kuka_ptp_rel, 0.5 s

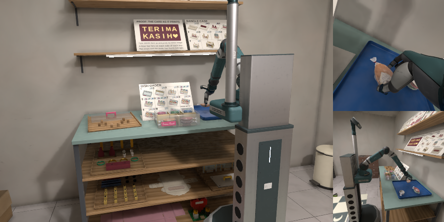R joints 6 46 95 -1 17, 721 -40 81, 8 17 -98, 94 -33 2, 39, tips 15 9 125, 15 82 126, 6 43 70. Torso joints 645. Base. Camera -1102 785 466, 94 -25 -22, -26 -96 -3

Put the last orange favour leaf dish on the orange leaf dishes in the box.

PTP_REL {A1 -5.41, A2 -14.16, A3 19.70, A4 -5.63, A5 0.29}
GRIP(35.4)
